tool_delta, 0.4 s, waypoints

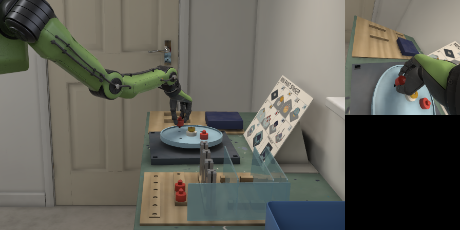R 33 518 1805, 0 100 0, 64 0 77, 26, tips 15 26 124, 24 66 125, 6 68 125, -10 42 58. Base. Camera 627, 0 27 96, 100 -1 0

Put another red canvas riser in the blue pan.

R500498524501500500485t501507499i499497499m500496499r500500500 B500500500
